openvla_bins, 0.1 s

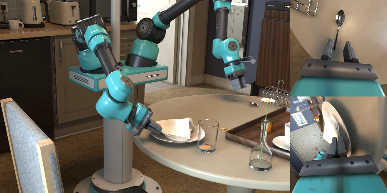R 42 113 1433, 84 46 28, -51 84 16, 3. L 439 -45 1886, 27 96 -4, -72 18 -67, 32. Camera 554, 2 -96 -28

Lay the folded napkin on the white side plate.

128 128 127 128 128 128 0 128 128 128 128 128 128 88
